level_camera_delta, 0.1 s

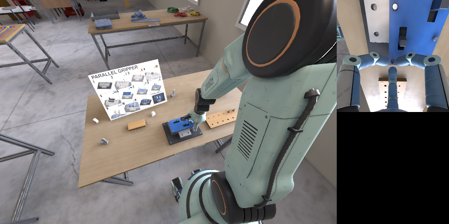R 158 608 340, -1 100 0, 16 0 99, 16, tips 0 -17 133, 14 8 133, -14 8 132. Base. Camera 658, 0 81 58, 100 0 0

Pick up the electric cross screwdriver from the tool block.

R500499500500500500502t500499500i501500500m499500500 B500500500
